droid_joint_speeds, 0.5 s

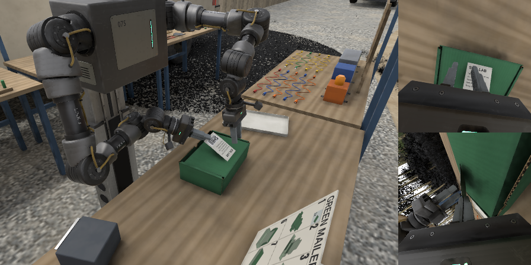R joints 18 16 -90 121 64 -45 -83, 406 30 933, 80 48 -37, -42 1 -91, 0. L joints 91 12 -111 103 -70 -13 2, 502 90 933, 17 0 -99, 3 -100 0, 32. Torso joints 819. Base. Camera 784 -698 1483, -41 73 -54, 86 50 2

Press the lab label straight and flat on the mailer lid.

[-0.03, 0.03, -0.05, -0.10, -0.05, 0.10, 0.13, 1.00, -0.11, -0.25, -0.10, -0.31, 0.12, -0.01, -0.05, 0.71, 0.001, 0.000, 0.000, 0.000]
